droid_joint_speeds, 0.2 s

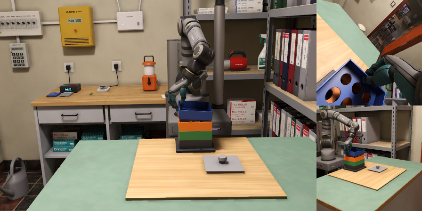R joints 51 3 58 114 -37 75 110, 401 -60 162, -3 6 -100, -1 -100 -6, 0, tips 13 34 105, 18 43 106, 2 44 104. Torso joints 516. Base. Camera 1548 -87 467, -97 -4 -25, -4 100 -3

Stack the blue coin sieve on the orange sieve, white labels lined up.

[0.05, 0.04, -0.03, 0.00, 0.13, -0.07, -0.12, 1.00, 0.000, 0.000, 0.000, 0.000, 0.000, 0.000, 0.000, 0.000, 0.000, 0.000, 0.000, 0.000, 0.00]
